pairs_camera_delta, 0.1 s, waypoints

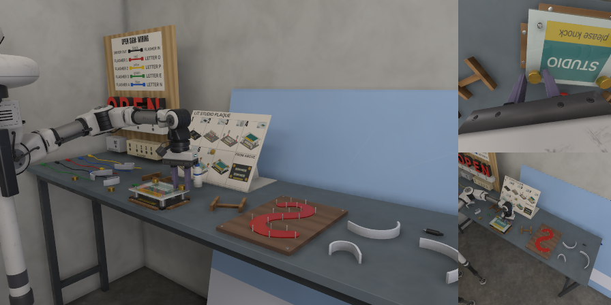R -159 110 1197, 2 98 22, -93 -6 37, 33. Base. Camera 406, -2 -98 -21

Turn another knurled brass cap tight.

position x=+0 y=+0 z=+0 rotation rx=-0.6 ry=-31.2 rz=-6.8 | base forward=+0 left=+0 turn_left=+0.0
